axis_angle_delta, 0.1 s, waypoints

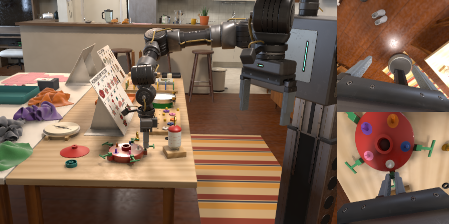R 513 -322 51, 1 0 -100, -45 -89 0, 12. L 544 295 369, 0 0 -100, 0 -100 0, 110. Base. Camera 1104 793 597, -50 -81 -31, -85 52 2

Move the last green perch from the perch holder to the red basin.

right position: -0.1 0.0 -0.9; rotation: -0.01 -0.01 -1.00 0.7; gripper: 0.0
left position: 0.0 0.0 0.0
base: 0.0 0.0 0.1
